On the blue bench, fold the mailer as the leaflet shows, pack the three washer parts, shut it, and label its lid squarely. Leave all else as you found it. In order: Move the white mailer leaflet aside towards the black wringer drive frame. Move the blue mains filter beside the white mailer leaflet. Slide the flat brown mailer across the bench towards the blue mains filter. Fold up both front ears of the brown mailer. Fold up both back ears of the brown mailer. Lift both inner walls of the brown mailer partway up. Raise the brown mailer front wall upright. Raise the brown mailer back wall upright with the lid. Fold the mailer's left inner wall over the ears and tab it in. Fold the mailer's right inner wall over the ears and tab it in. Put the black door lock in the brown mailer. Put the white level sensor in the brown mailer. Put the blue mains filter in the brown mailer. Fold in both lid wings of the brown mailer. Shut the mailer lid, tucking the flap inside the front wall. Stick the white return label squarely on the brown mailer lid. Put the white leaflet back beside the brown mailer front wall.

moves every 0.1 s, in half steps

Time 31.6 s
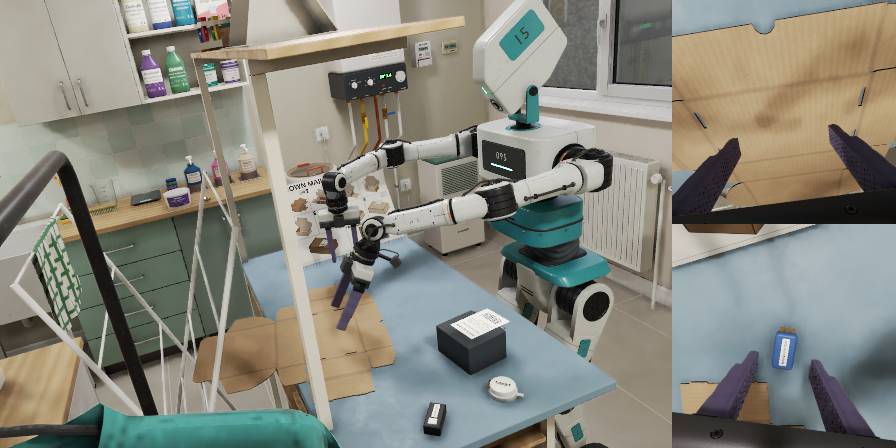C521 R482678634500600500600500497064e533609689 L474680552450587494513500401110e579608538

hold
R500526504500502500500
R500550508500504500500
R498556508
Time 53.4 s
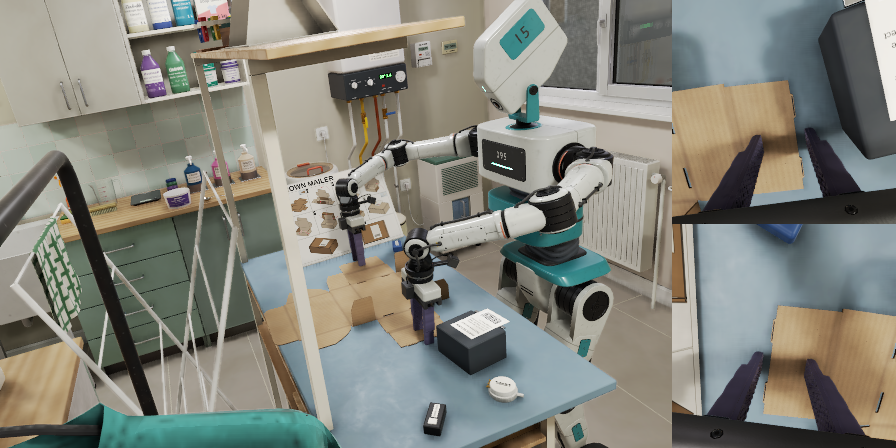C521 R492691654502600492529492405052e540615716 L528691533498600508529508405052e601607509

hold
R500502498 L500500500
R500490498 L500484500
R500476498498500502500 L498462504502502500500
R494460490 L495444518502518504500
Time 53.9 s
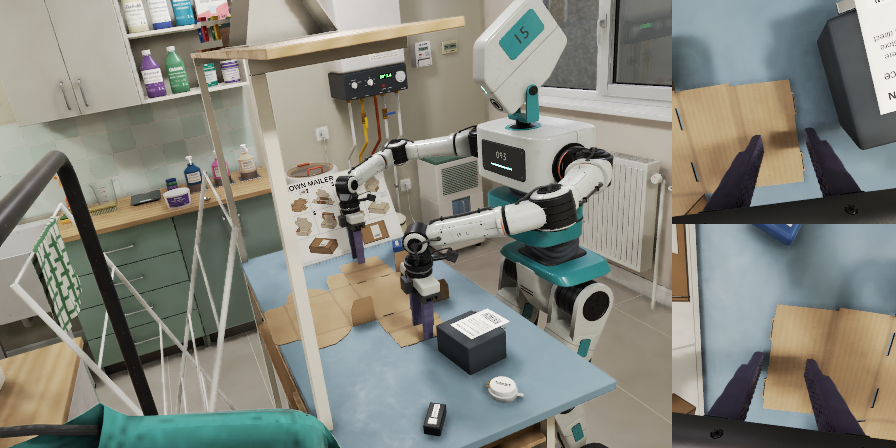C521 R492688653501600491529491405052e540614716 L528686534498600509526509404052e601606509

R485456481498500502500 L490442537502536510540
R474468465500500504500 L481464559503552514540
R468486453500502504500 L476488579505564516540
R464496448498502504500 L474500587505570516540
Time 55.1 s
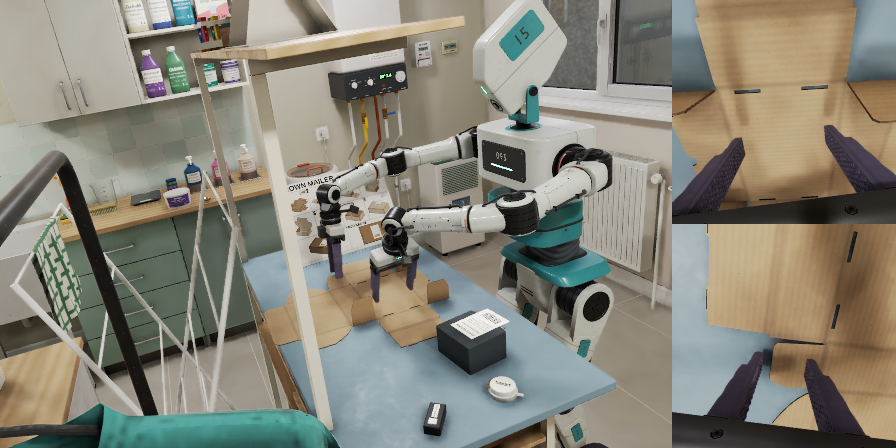C521 R473687626494599489529492405052e533614683 L514685581490594532406502466100e587613524

R496526494498500504500 L498538508502518506500
R498518500 L500532500500506502500
R500510500 L500528500
R502504492 L500526500
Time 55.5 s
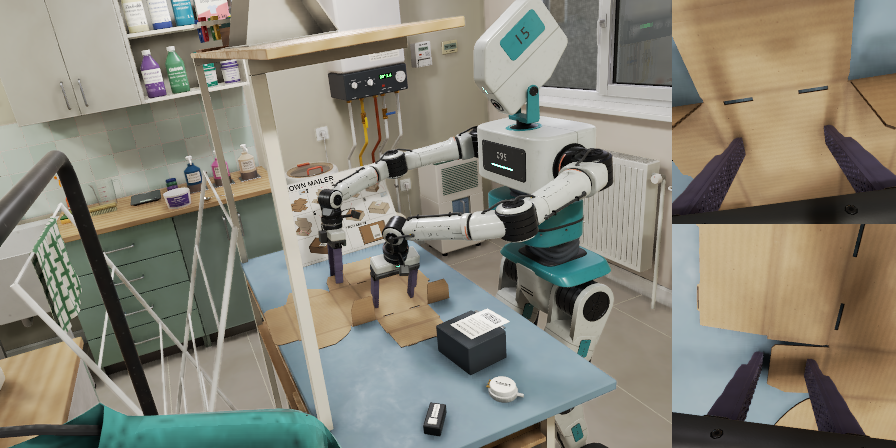C521 R472690626493599489529491405052e533616683 L514690581490594533404500471100e587617525

R503502486 L502534500
R503494482 L502534500
R503484480
R503472476
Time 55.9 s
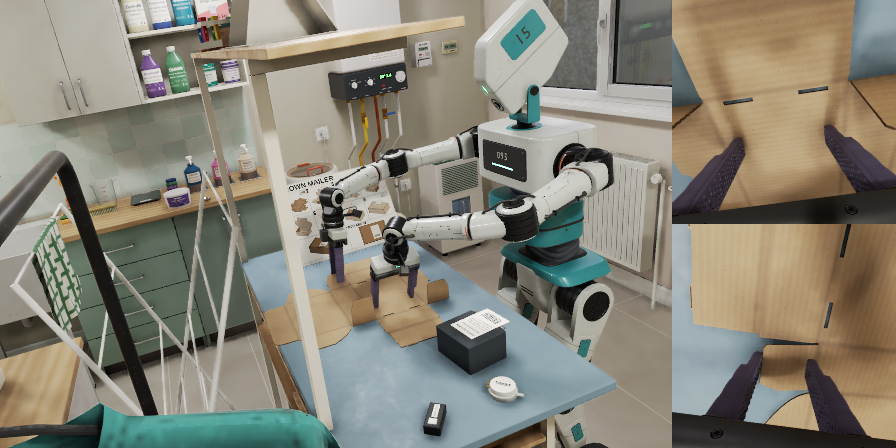C521 R474686623492599490529492404054e533615681 L514690581490594533404500471100e586617526

R507462470
R508460460494500498500
R512462449488500497500
R515466437478498493500
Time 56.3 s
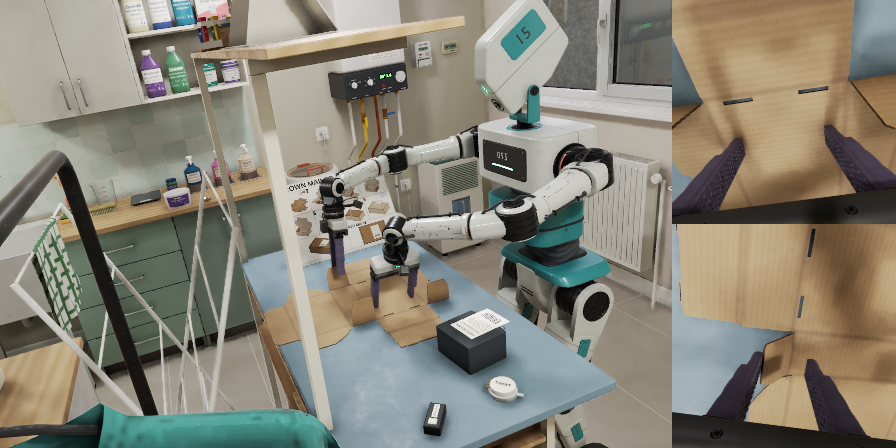C521 R476678615493599484528487405053e533612679 L514690581490594533404500471100e586617526

R517476433467498489500e500500510
R515490435463500488500
R515504437465500490477
R512528447478500493500
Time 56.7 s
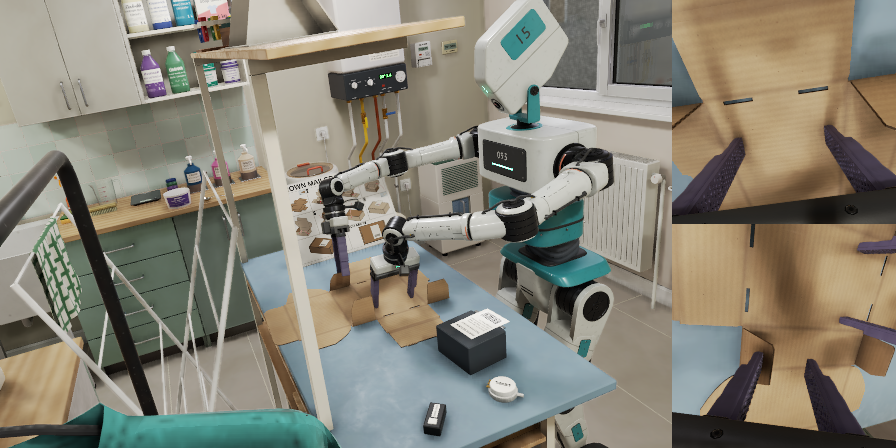C521 R480676601501592461527462411052e533615680 L514690581490594533404500471100e586617526

R506546462490500496500
R505550470496500498500
R503542476 L502532500
R501532486 L502516500
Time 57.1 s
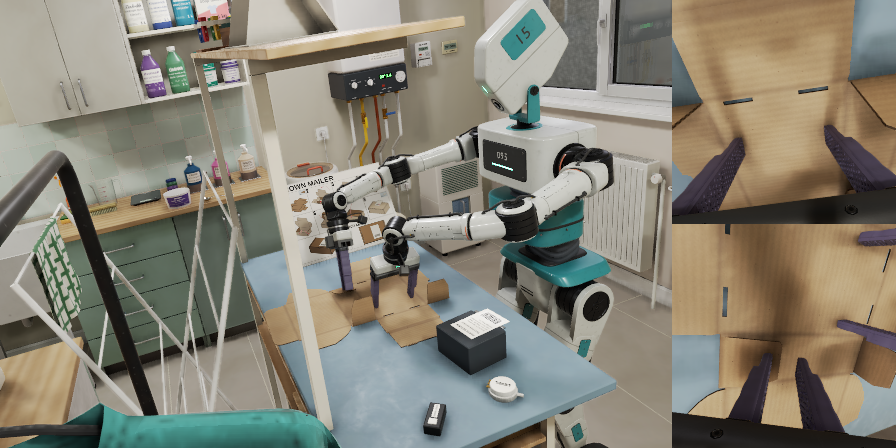C521 R482685595502591458527459413030e534621676 L514690581490594533404500471100e586617526

R500520492 L502502500
R498510498 L502498500
hold
hold
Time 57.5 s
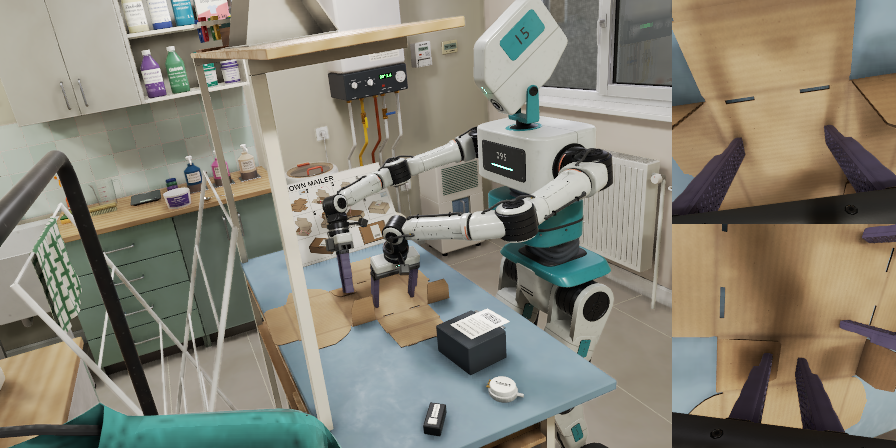C521 R482687595502591459526460412030e534621676 L514690582490594532404500471100e587617525

L498500500
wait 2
L500502498
hold
L498502498
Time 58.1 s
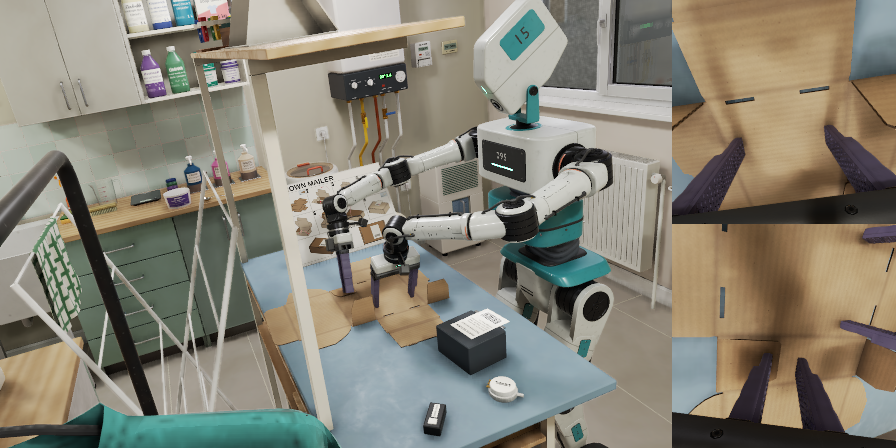C521 R482687595502591459526460412030e534621676 L514690581490594532404500471100e587617525

hold
hold
L500502500
R500480500 L500484498500494498500
R502436502500500500500 L502452494500480494500e502462492
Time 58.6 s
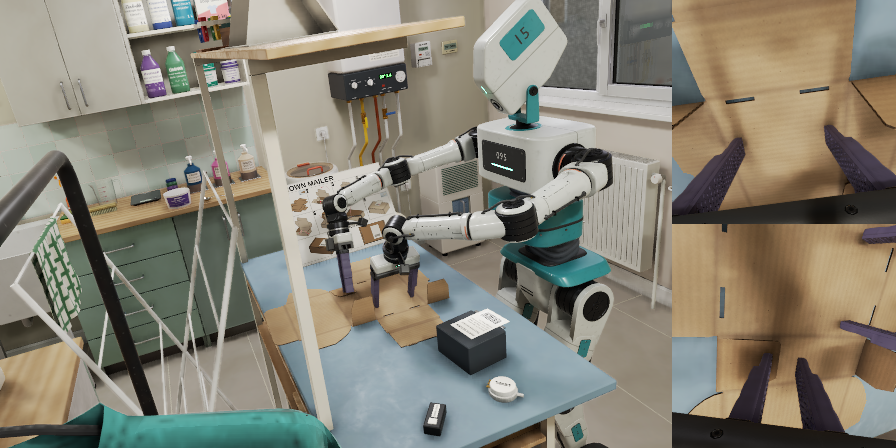C521 R482685595502591459526460412030e534621676 L514689581490594532405501469100e587616525

R521416525506500500500 L507440476498464490460e511456481
R553434564514498501500 L516460449495450488460e523466469
R560474597520498499522 L521482429495440486460e530476461
R541508618524498499500 L525496423497434482500
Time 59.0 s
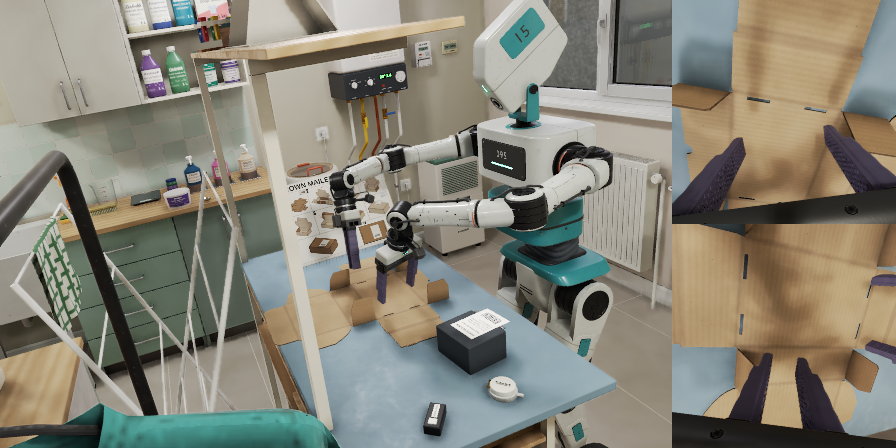C521 R491672607501594467527468409030e533613691 L517679571488596526422507437088e591608519

R520528627526498499500e511492576 L522502421497430480464
R506534632526498497500e513492563 L524504421495428480500
R498538632524498497500e515500557 L524502421493428482500
R494542632522498499500e521504563 L524502419495430482500
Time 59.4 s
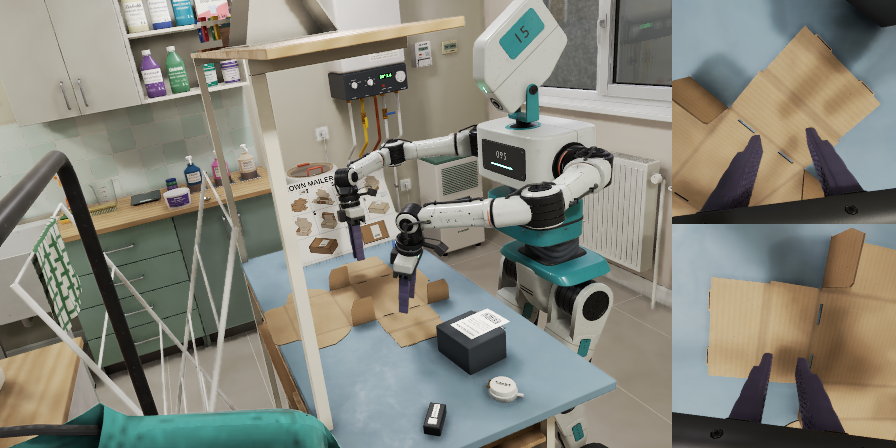C521 R493679636502599485528485405030e536612706 L522680554489598516468512406052e598605512

R495548610516498499500e518508551 L524504421495432482500
R497554574 L522504421495436482500
R500550540 L519516431497446484500e512498491
R499534516 L516538449497458488500e506504496
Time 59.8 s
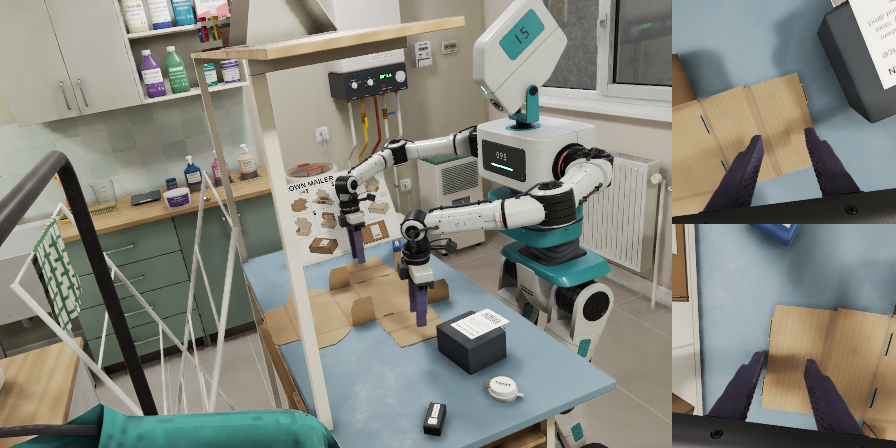C521 R492690654503600492529491405052e540615716 L528682535496599510521510403052e602604509

R500516502 L509548472498474494500
L504544490498488496500
L500530498
L500520500
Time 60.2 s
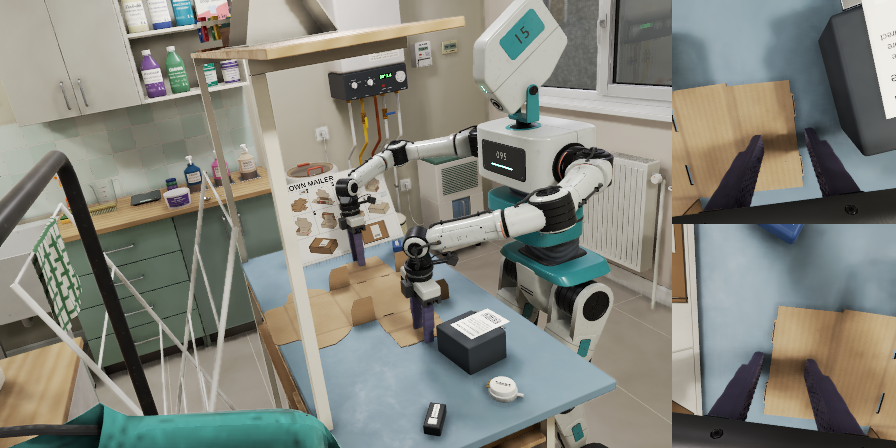C521 R492691654502600492529492405052e540615716 L528690533498600508529509405052e601607509

L500512500
hold
hold
R505502484 L497504514
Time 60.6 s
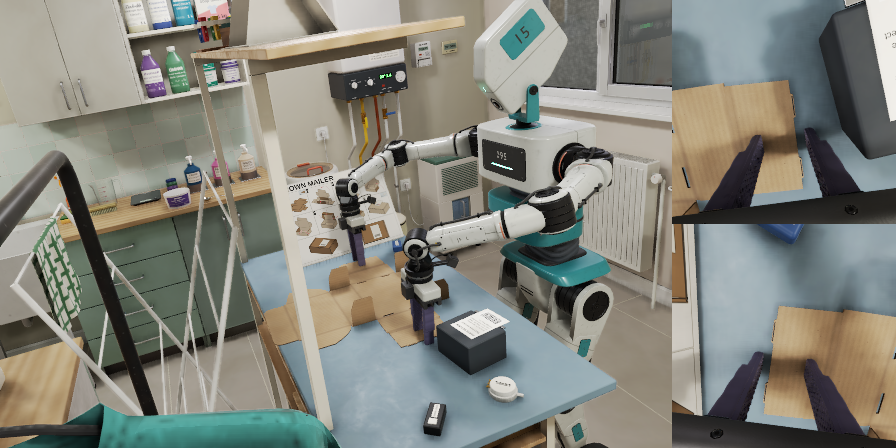C521 R492691654502600492529492405052e539616715 L528691533498600507530508405052e600608510

R509500472 L493504526
R507500474 L493502526
hold
R502492492 L497494514
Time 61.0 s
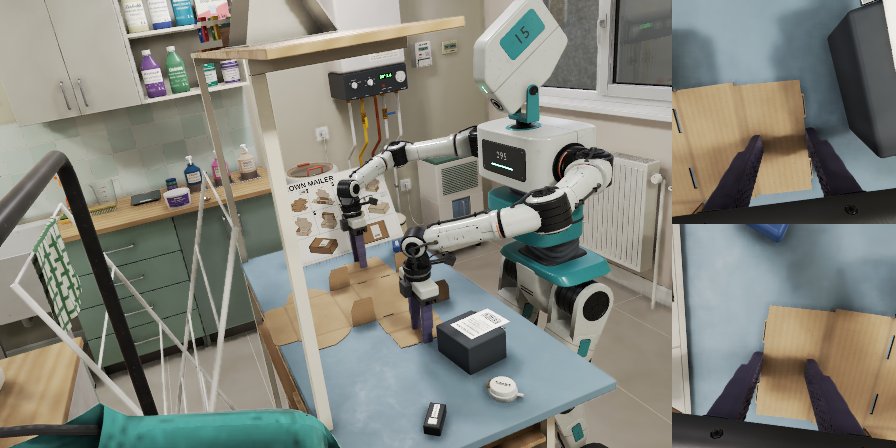C521 R493691651502600493529493405053e539616713 L528691535498600506530507405054e599608511

R502484492 L497486516
R501474488 L495476516504502502500
R503470486 L495470516
R505468480 L495466520
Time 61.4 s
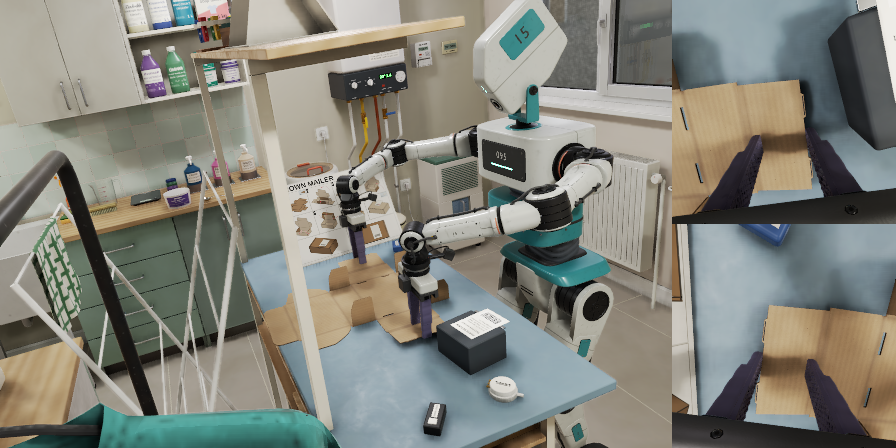C521 R493687651502600493529493404054e539614714 L528687536499600506530507405054e599606511

R507468476 L493466524
R509468474 L491468528
R509468470 L489470533
R510470465 L490470537e490482510
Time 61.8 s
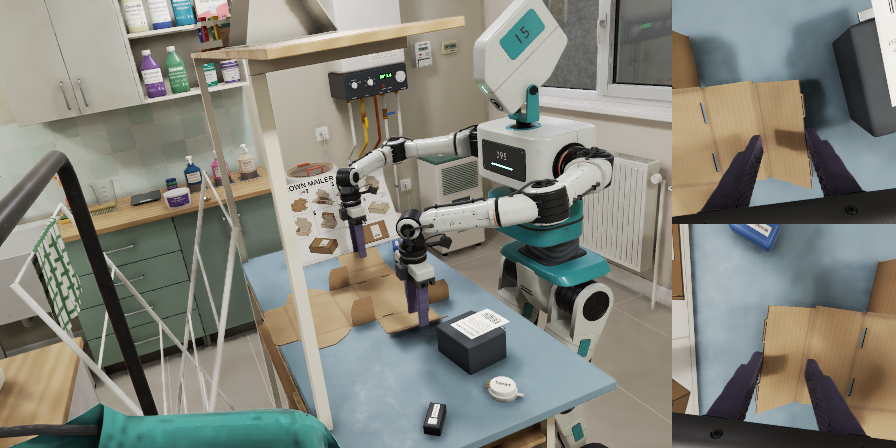C521 R494680647502600494529493404054e538612712 L527680539499600506530506405054e598603512

R509476470 L489474533e494484508
R498496506494500498500 L502496496506502502500e514500489
R486518543492500498500 L512518457508502502500e527512475
R484536553492500498500 L516536447508500502500
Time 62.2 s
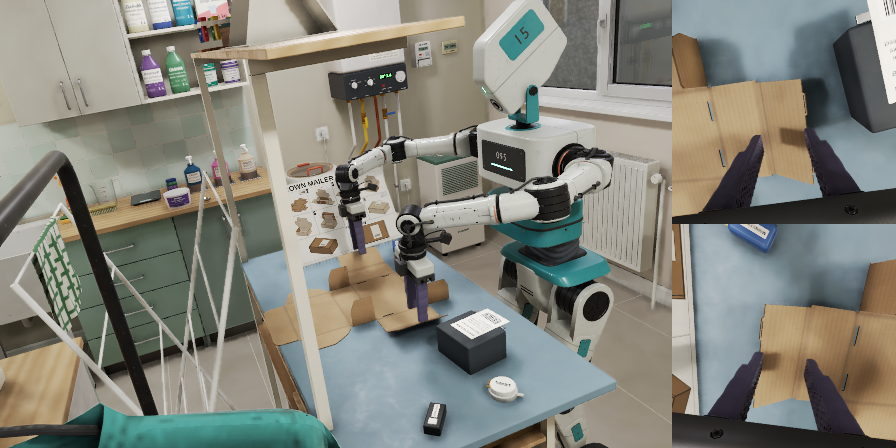C521 R493679649503600491529490405052e539611714 L527679538498600509529509405052e600602510

R488548543494500498500 L512548459506500504500
R493548522496500498500 L507550480
R498540504496500498500 L502540496504500502500
R500524498 L500522502
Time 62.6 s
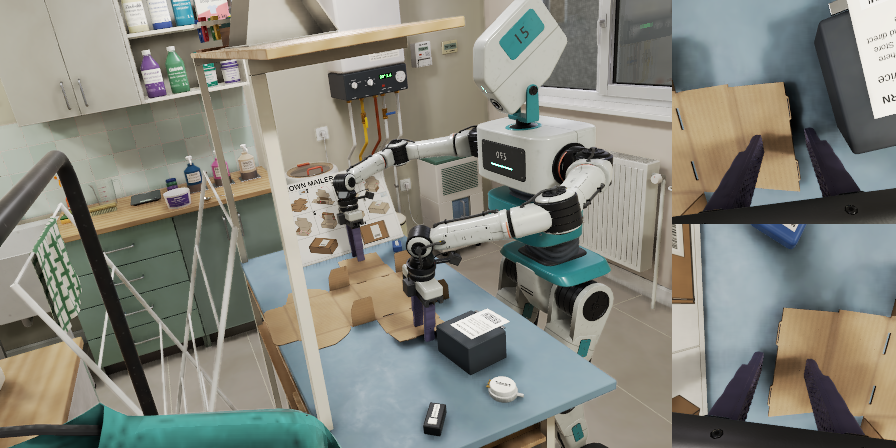C521 R492688654504599487529486405052e541616718 L529689532496599513529514405052e603608507

hold
L500500500
hold
R500500498 L498500502
R502500490 L496500508
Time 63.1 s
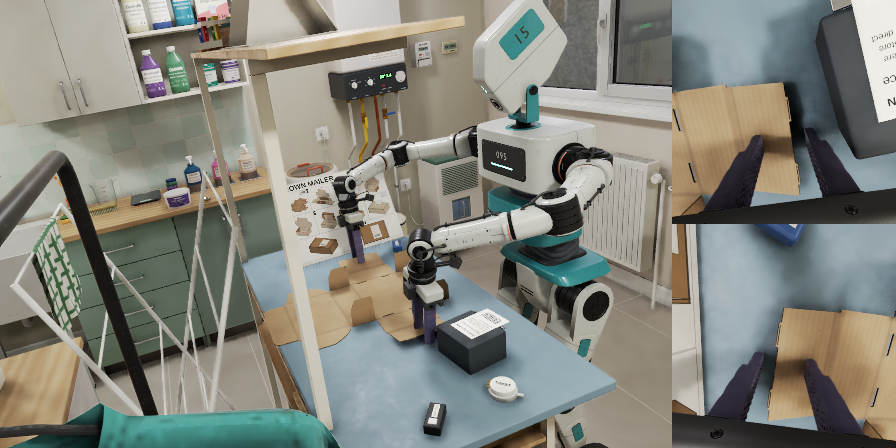C521 R492689654504599487529486405052e541616718 L529689532496599513529514405052e603608507

R505496478 L493498518
R510480465498500500500e491486486 L489482533502500500500
R514462453496500498500 L486462547504500500500
R519444437494500498500 L481442563506502502500e483470517
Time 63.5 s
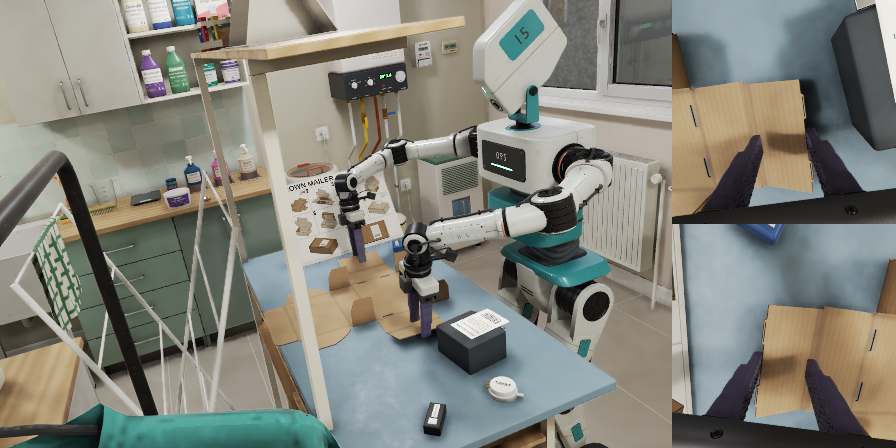C521 R493685649504599487528486405055e539614715 L527685537497599513530514405055e601607509

R526434415488498497500 L474432587512502505500
R526440413482498495500 L472438591518502505500
R519438433482500493500 L477438569518500505500
R521442433480500493500 L479442569520500507500
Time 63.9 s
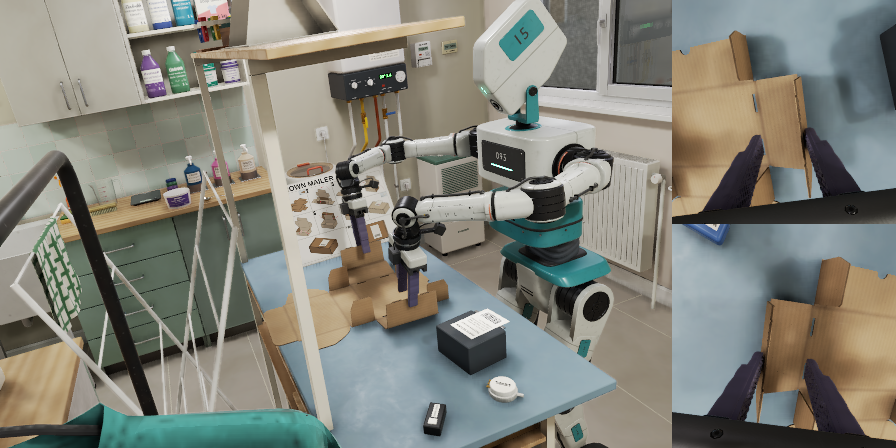C521 R498671633507597477528476407052e537610709 L522671554493597523528524407052e597601513

R523452425482500495500 L479452573520500505500
R524470421484500495500 L477470577516500505500e477496521
R524484419486500497500 L476484581514500505500e477500523
R522500421486500497500 L476500581512500503500e475508527
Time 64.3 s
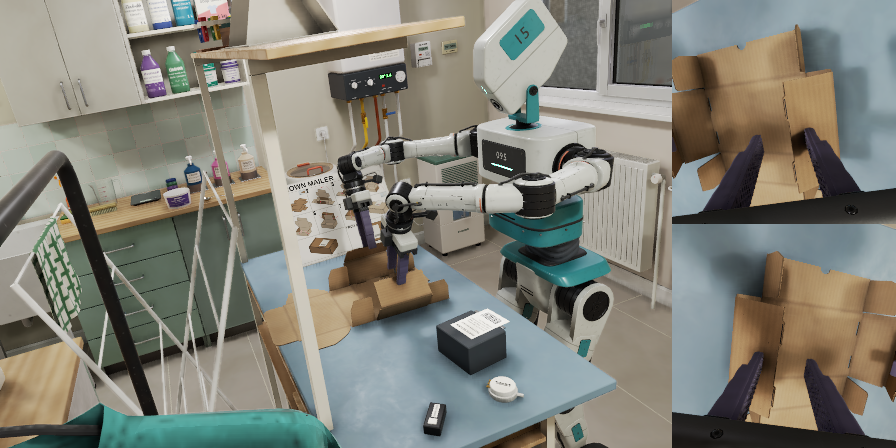C521 R503663616510593466527464411052e535610703 L517663570490593534527536411052e593600517

R521508429490500496500 L479508571510500502500e473510529
R510482463498500498500 L490482537502500500500
R500448498504500502500 L500446500496500498500
R495428516506500504500 L503428484492500498500
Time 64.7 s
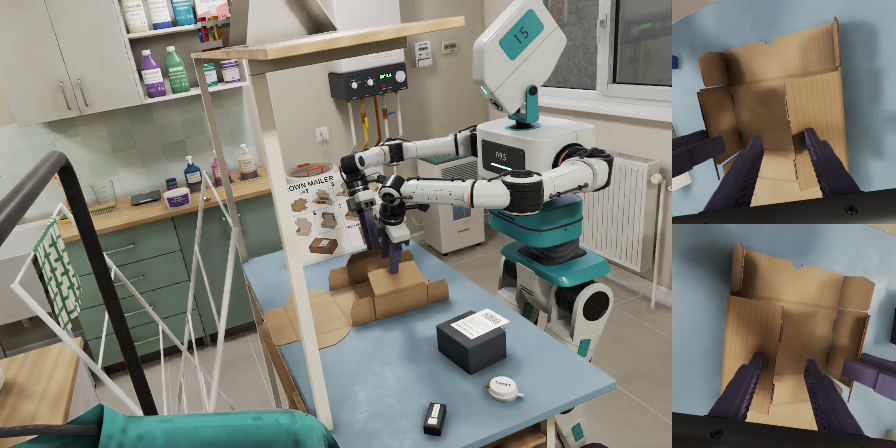C521 R506658607511593464526462411052e533608697 L514658579490593536527538411052e589598522

R499434518508496504530e500456492 L503436488492504500540
R513462523508478506500e502470502 L497476516492526508540
R531492529506456510500e503490512 L490520546493550516540
R539506532507442514500 L487546561493564522540
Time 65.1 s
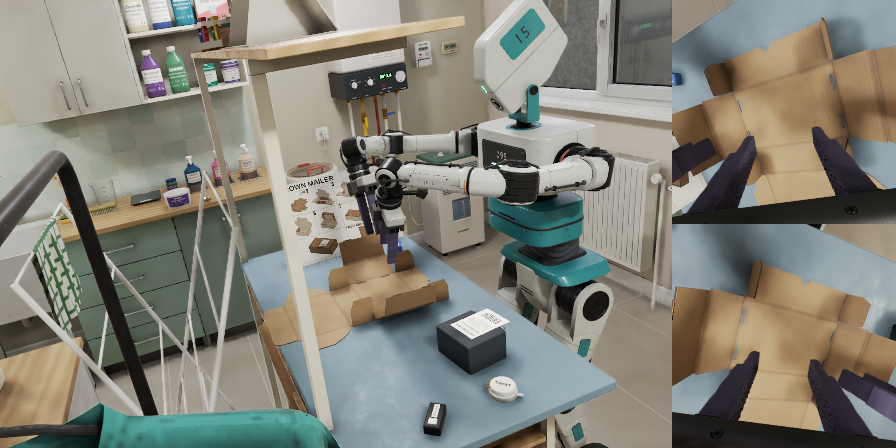C521 R509649612512595471543469416072e534602698 L514652582491594533507533406081e587595526

R542506534509436514500 L487554559493572526519
R544510534509432514500 L484560549493578528500e479534529
R544516534509430516500 L484566543493580528500e479534531
R539522532509428516500 L484570539491580528500
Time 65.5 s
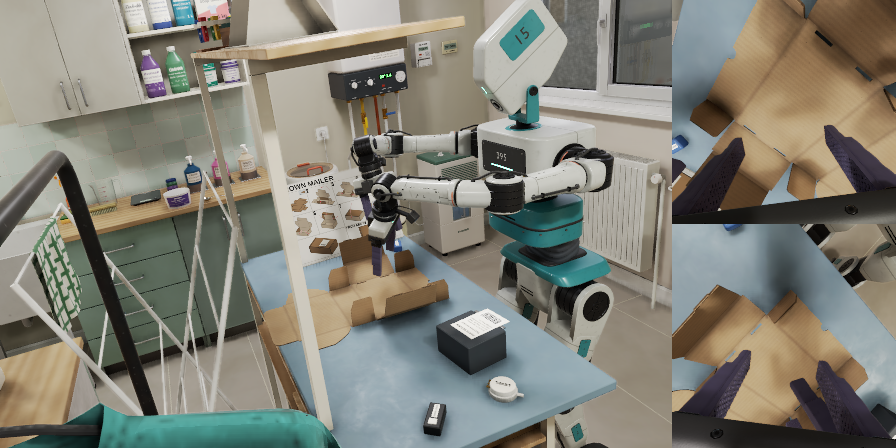C521 R520652621511598485587483453082e534603701 L510668595491594533441522422100e580606535

R535528528509428514500e500502504 L486572535491578528500
R531538525511430514500e500506504 L487574531493572526500
R525546523509432516500e500512504 L489574527493566524500
R521550519509436514500e500516504 L493564520495548518500
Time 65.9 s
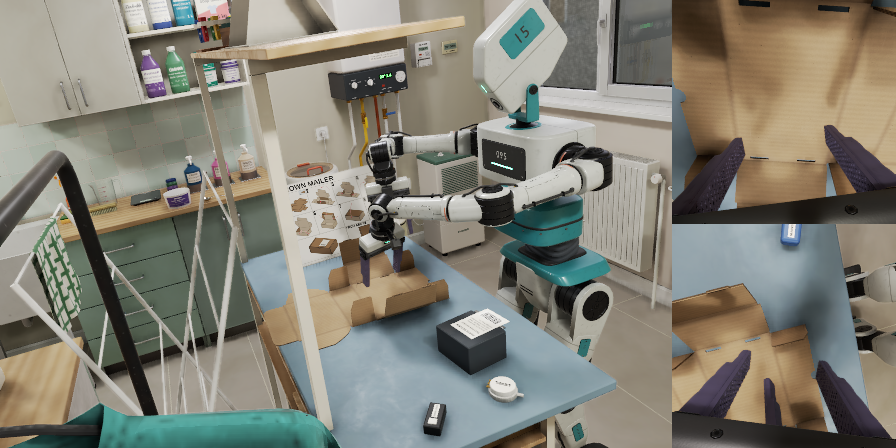C521 R525660626506600495600494497082e535605702 L508682601491594533409506459100e578612540

R517548515507444512500e500516502 L495550516497528512500
R513542511504462508500e500516506 L498542508498512506500
R508532510502480504500e502508510 L498534502
R506518506e500504504 L500532498500500500500
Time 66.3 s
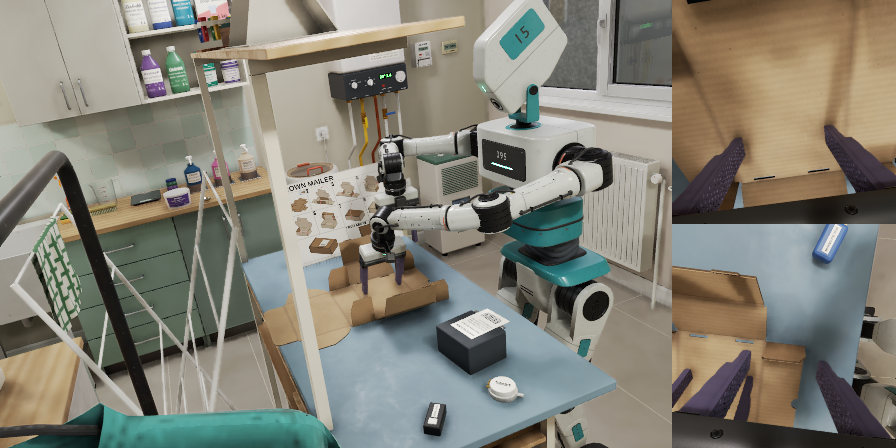C521 R529669628500600500596500528082e535608703 L507690603490594533404500471100e578617543

R500506502500498500500 L500544498
L500546498
hold
hold
hold
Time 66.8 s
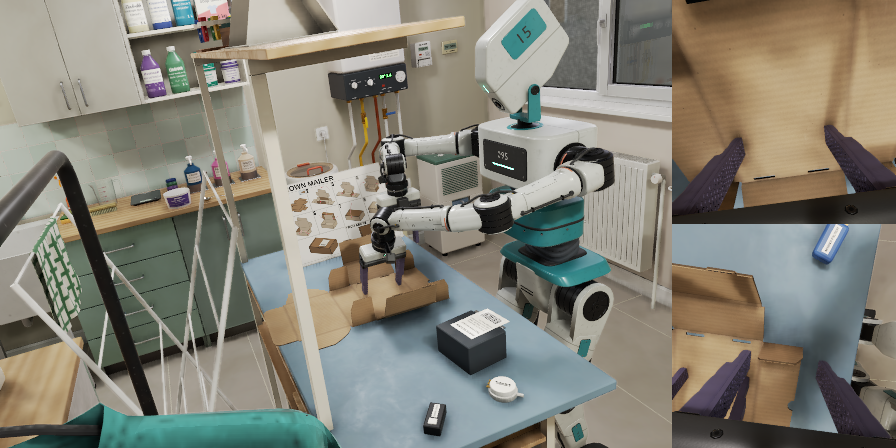C521 R529669629500600500596500529082e535608704 L507690603490594534404500471100e578618543

R494502498
R490504498
R488504499
hold
hold
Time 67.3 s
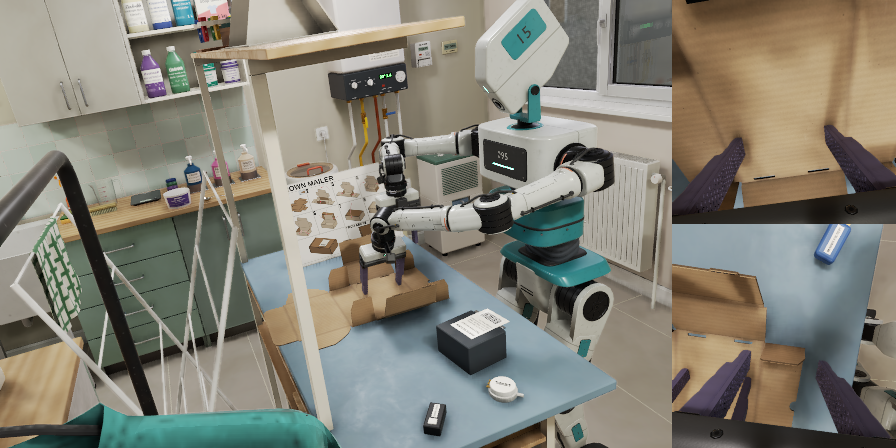C521 R529669629500600500596500529082e535608703 L507690603490594534404500471100e578618543

R494524498
R494548496
R494566496
R494570498
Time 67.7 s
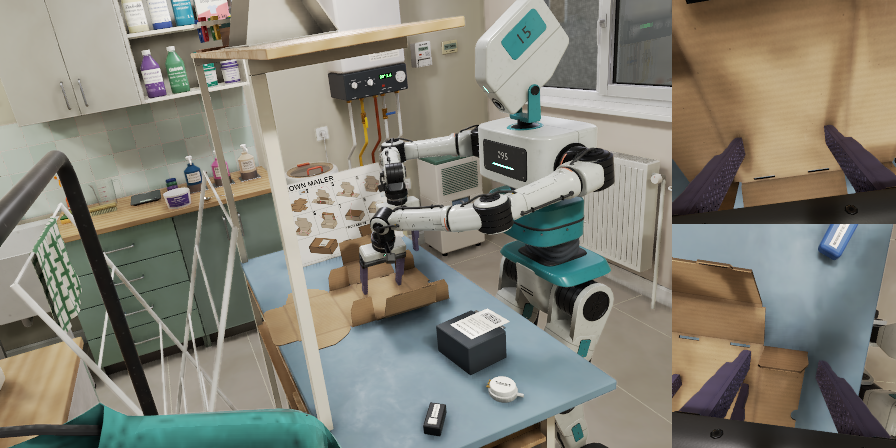C521 R528678628500600500596500529082e535612703 L507690603490594534404500471100e578618543

R496556500
R492534498
R478516495
R466504492
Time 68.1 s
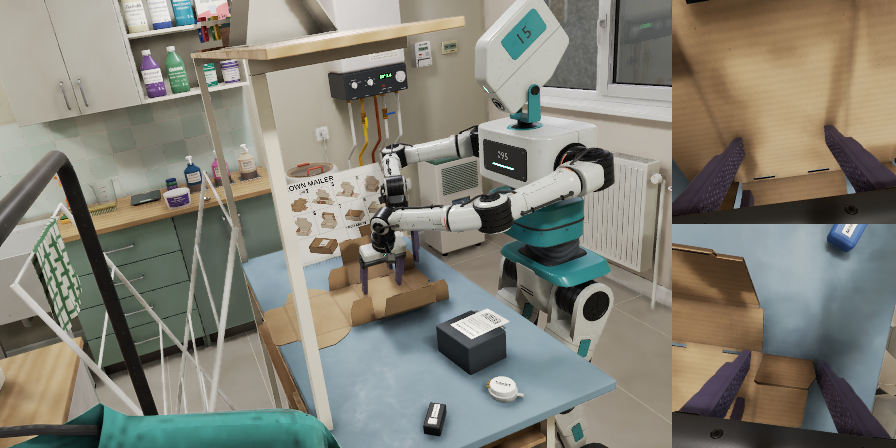C521 R527686628500600500596500529083e535616702 L507690603490594533404500471100e578618543

R472492493
R472484495
R468478495
R464474494
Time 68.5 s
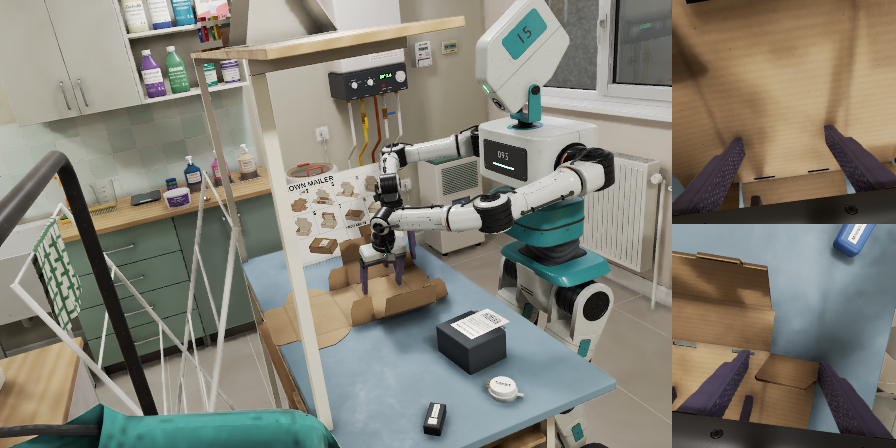C521 R525682627502600501596498529085e535615701 L507690603490594534404500471100e578618543

R456472490498502504507
R448474490
R439478489
R435484487e495478480
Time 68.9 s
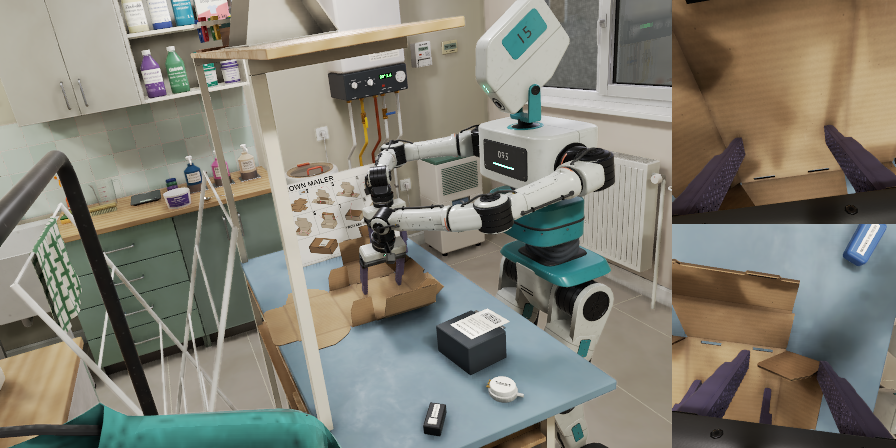C521 R518675626503600500596497529084e534612698 L507690603490594534404500471100e578618543

R431494483e495482474
R427504483e495494468
R429516483
R433524483 L500542498
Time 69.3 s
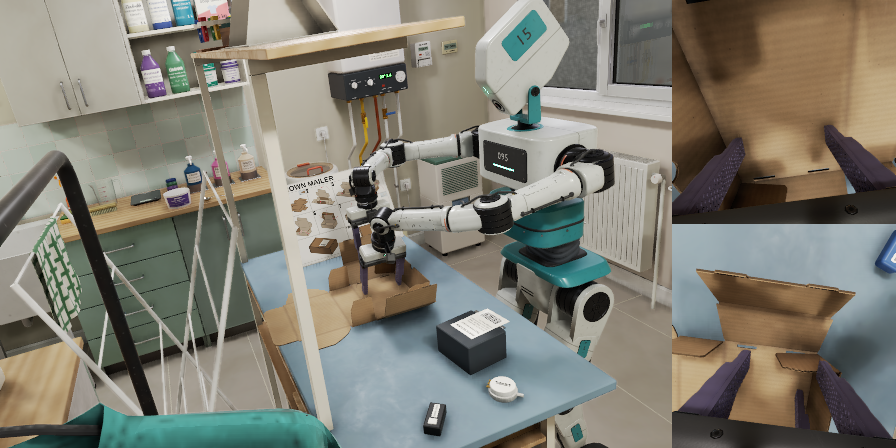C521 R504674622502600500596498528083e533610691 L507690603490594534404500471100e578618543

R456520490 L500514498
L500478498
L500434498e498458492
R496510500 L502402500e501442488
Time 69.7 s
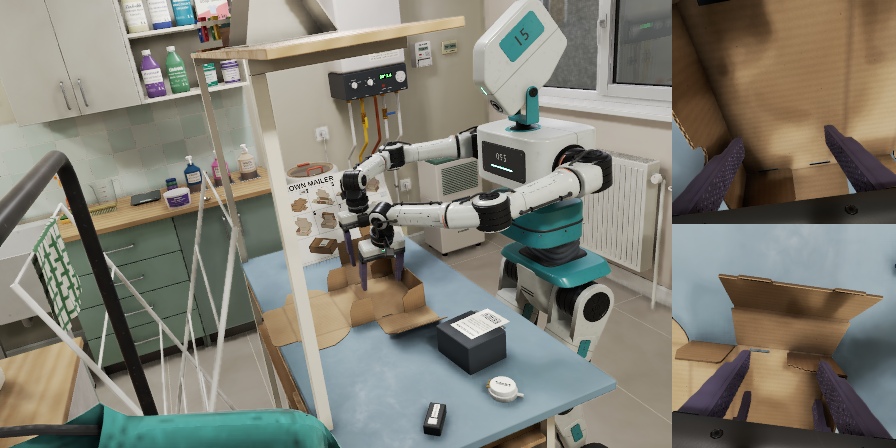C521 R499675621502600500596498528083e532610687 L507684603490594533404500471100e577614542

L508414502e501452488
L514440503
R496512500500500502510 L528466509
L537490512
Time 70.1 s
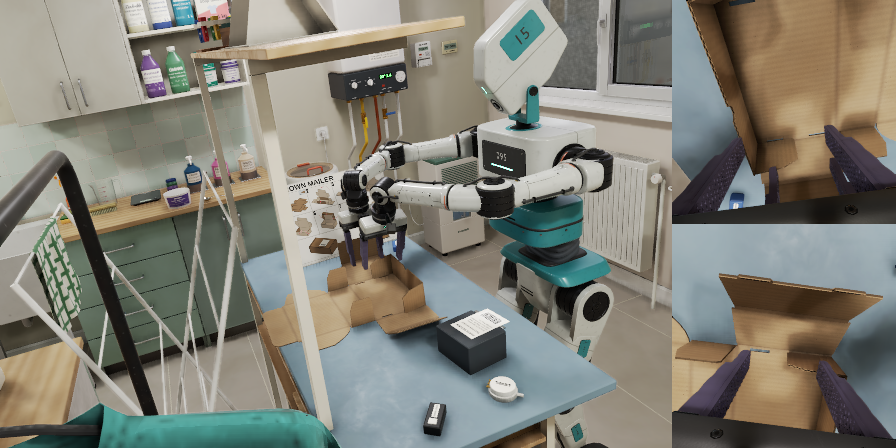C521 R499675621502600500596498529083e532610687 L511669604490594533404500471100e579606538

L528530509
L514564505
L502586500e500542502
R500514500500500504490 L494592498e496540510
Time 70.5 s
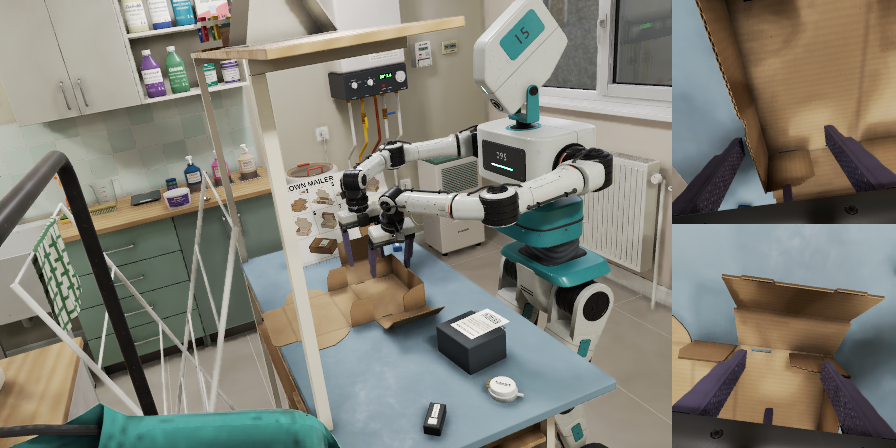C521 R499675621502600500596498529092e532609687 L515680605490594533404500471100e580612536

L492574498
L492550496
L492538496
L494544498
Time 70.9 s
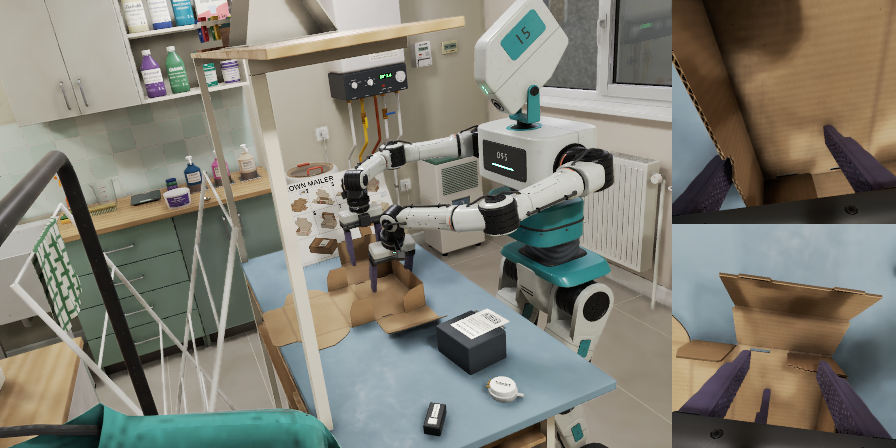C521 R500675621501600500596499529082e532610687 L514690605489594533404499471098e580617537

L496544496
L496544496
hold
hold
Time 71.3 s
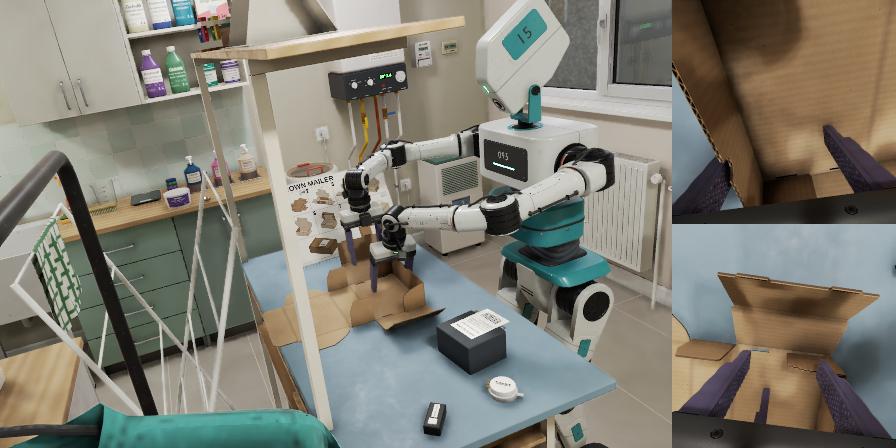C521 R500675621500600500596500529082e532610687 L514690605488594533404498471097e580617537

R482490493498500502500
R465470486498500506500
R435468477497500512500
R409484470495498516500
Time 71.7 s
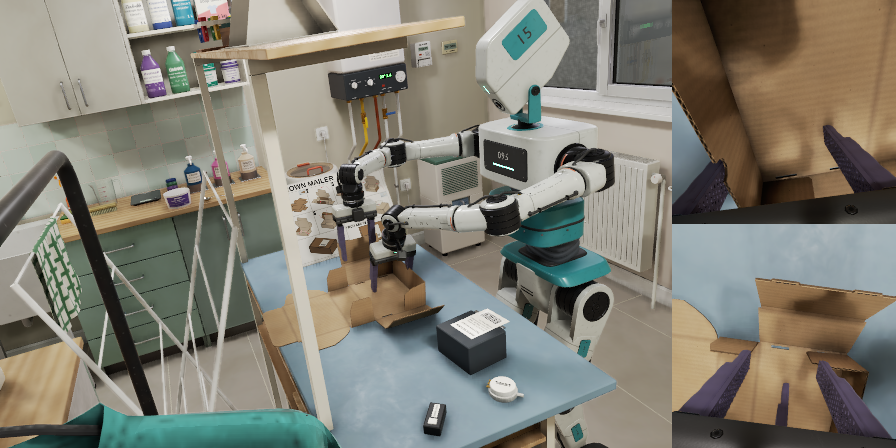C521 R490669617494600498595506529082e532607684 L514690605488594533404498471097e580617537

R394500469495498516500
R398516469495500514500
R429554477496500510500
R461588490
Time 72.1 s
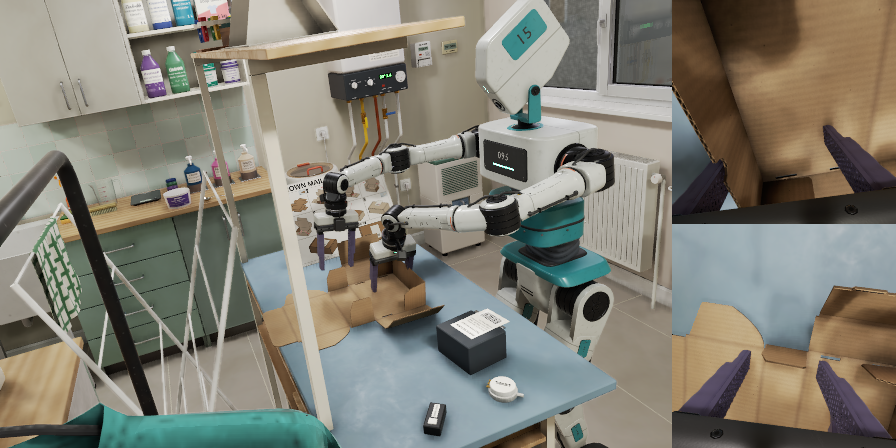C521 R474675612486599496594515530082e533609671 L514690605488594533404498471097e580617537

R482592497e504538490
R494574498e502526502
R510542506
R525516511
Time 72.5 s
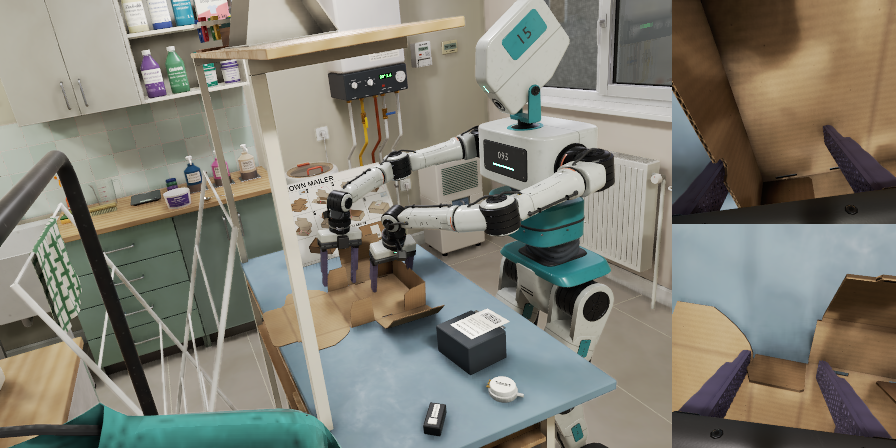C521 R475687612484599495594516529084e534615671 L514690605488594533404498471097e580617537

R520498509
R516494507
R518490507
R522482509
